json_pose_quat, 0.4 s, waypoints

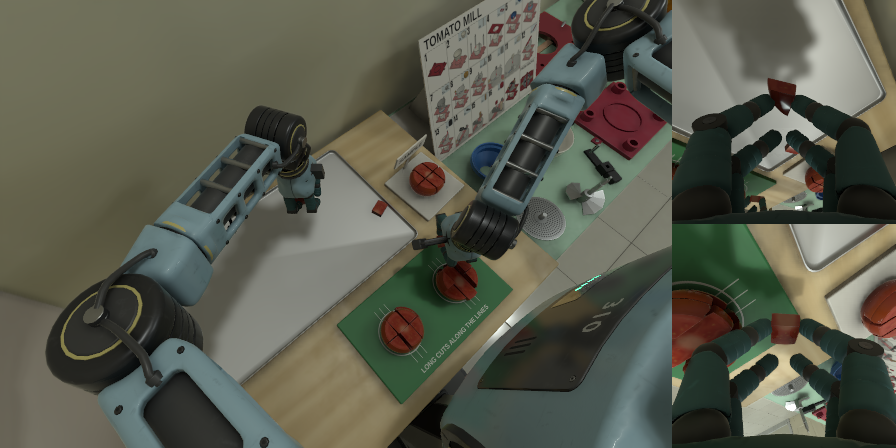R 273 -150 919, 17 -31 -94, 88 -37 29, 21, tips 19 -17 131, 19 20 131, -19 13 130, -19 -13 130. L 504 50 959, 1 -18 -98, 79 -60 12, 13, tips 18 13 131, 19 -16 132, -19 -10 130, -19 10 130. Base. Camera 198 206 1554, 34 -26 -90, -57 -82 2
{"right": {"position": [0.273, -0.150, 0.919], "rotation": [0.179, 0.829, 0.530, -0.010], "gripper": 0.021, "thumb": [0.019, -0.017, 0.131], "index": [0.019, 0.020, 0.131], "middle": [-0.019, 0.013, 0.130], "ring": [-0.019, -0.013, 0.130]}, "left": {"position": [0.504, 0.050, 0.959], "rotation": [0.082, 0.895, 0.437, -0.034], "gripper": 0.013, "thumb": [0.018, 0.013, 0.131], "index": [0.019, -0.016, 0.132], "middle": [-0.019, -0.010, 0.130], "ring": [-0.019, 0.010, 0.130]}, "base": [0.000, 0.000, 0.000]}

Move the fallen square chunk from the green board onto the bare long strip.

{"right": {"position": [0.274, -0.159, 0.917], "rotation": [0.223, 0.544, 0.808, -0.045], "gripper": 0.006, "thumb": [0.019, -0.014, 0.130], "index": [0.019, 0.015, 0.129], "middle": [-0.019, 0.014, 0.130], "ring": [-0.019, -0.014, 0.130]}, "left": {"position": [0.481, 0.054, 0.955], "rotation": [0.051, 0.942, 0.331, -0.017], "gripper": 0.000, "thumb": [0.018, 0.009, 0.130], "index": [0.019, -0.009, 0.130]}}
